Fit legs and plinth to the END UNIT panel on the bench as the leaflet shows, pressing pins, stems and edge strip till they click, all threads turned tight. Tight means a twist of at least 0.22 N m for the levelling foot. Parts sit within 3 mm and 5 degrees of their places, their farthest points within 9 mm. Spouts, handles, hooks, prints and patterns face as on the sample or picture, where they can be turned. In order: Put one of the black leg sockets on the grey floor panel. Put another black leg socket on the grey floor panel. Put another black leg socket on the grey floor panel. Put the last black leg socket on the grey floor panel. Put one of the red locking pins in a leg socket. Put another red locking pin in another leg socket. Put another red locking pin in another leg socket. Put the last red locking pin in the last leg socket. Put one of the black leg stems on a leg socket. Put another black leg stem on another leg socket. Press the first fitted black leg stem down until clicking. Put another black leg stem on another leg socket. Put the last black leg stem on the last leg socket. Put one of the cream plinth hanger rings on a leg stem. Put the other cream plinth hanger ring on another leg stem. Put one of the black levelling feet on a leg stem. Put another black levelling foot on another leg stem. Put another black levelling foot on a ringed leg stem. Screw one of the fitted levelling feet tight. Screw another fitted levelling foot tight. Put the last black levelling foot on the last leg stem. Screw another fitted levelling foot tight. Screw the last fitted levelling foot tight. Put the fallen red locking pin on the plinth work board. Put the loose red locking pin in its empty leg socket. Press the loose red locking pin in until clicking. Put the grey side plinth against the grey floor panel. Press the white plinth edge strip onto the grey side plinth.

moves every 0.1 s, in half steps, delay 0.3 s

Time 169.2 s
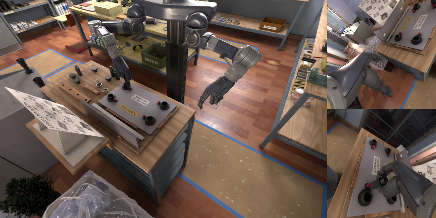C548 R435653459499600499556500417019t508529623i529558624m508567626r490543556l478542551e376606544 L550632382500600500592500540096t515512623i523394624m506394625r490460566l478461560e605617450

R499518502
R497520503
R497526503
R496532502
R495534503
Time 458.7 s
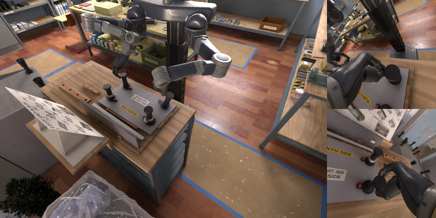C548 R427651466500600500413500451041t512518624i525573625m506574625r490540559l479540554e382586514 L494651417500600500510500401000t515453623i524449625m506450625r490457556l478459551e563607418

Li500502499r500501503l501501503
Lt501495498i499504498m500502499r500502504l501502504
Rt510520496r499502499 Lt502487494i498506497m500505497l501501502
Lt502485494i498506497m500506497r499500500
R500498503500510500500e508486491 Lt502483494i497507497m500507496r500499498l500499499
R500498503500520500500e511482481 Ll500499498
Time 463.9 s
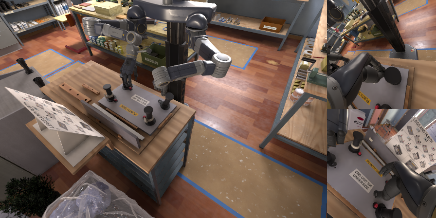C548 R449645440500600500465500406056t515511624i524582625m506582625r490540566l479539560e388587502 L494651417500600500510500401000t514454623i525453624m505450625r490458557l478458552e563607418

R503498500 Lt500501500i501497501m500499500r499500500l501500500
R503498500 Lr500501503l501502503
Lr500502505l501502505
Lt500499499m500501500r500501504
hold
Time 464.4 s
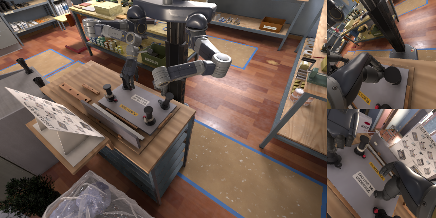C548 R451645437500600500472500404056t515511624i524582625m506582625r490540566l479539560e389589501 L494651417500600500510500401000t514455623i524451625m505449625r490458556l478458551e563607418

hold
hold
Ll500500499
Lr500500499
hold
Ll501500500
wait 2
L495498506e496494499
L489498509e490486497
L485498511e485486496
L485500511e488488495
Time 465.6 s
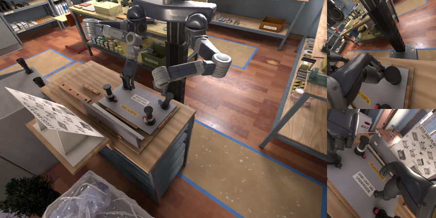C548 R451645437500600500472500404056t515511624i524582625m506582625r490540566l479539560e389589500 L494651417500600500510500401000t514456623i525451625m505449626r490459560l479460555e563607418

L485498511e487488497
L484498513
L484498513
R500500503 L485500511
L485498511
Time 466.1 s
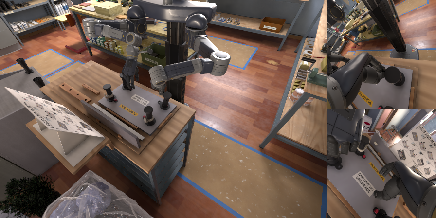C548 R451645437500600500472500404056t515511624i524582625m506582625r490540566l479539560e389589500 L491651420501600500510500401000t514456623i525451625m505449626r490459560l479460555e560603418

L484498510
L485498511
L487500510i501498500
hold
Lm499500500
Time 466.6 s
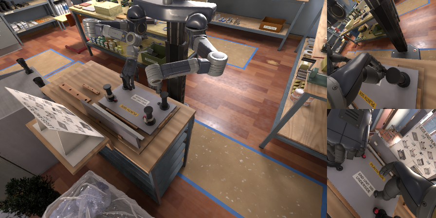C548 R451645437500600500472500404056t515511624i524582625m506582625r490540566l479539560e389589500 L486651422501600500510500401000t514456623i525451625m505449626r490459560l479460555e557603417

Lt500499499
hold
L500498503
hold
L500492503t500501500i501495501m500499500r500500501
L500480503t500510501i503489502m500492501r500500502l500500502e497484500
L503466503t500519501i502480502m501483501r500501505l500500503
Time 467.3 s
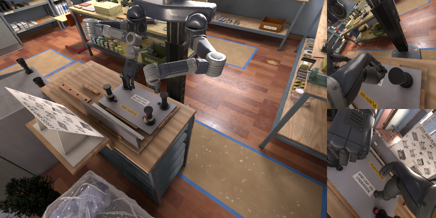C548 R451645437500600500472500404056t515511624i524582625m506582625r490540566l479539560e389589500 L484651423500600500510500401000t514456622i525452625m504449626r490459560l479460555e556604417

L503454503t500520501i502481501m501482500r500501505
L509458502500494500500t500513501i499486499r500501503l500500502
L516474503500486500500t501505501i499493499m501495500r500500501
L520486504500480500500i499498499m501499500
L522490502500480500500t501499500i499500499m501501500e536490510
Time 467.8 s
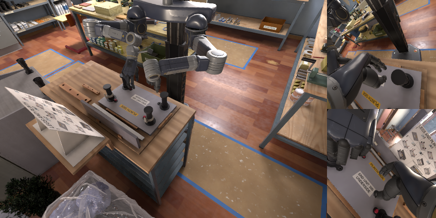C548 R451645437500600500472500404056t515511624i524582625m506582625r490540566l479539560e389589500 L485644423500600500510500401023t514472623i526436627m505434626r490460565l478460558e556600417

L524492502500478500500l501501501
L527494502500470500500i499500500
L530494504500466500500
L536492504500464500500t500499501i499501500
L536494504500462500500m500501499e565494531
